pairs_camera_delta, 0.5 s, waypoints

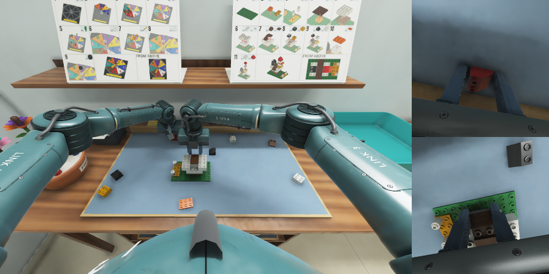R -44 71 578, 0 74 68, 100 1 0, 31. L -168 3 725, -1 54 84, -100 2 -3, 41. Base. Head 0 42. Camera 510, 0 -74 -67

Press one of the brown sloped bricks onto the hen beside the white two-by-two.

R: rotation rx=+0.1 ry=+0.0 rz=+0.0 grip=+15 | L: position x=-1 y=-1 z=+2 rotation rx=+0.0 ry=+0.3 rz=+0.3 grip=-40 | head pan=+0.1 tilt=+0.0
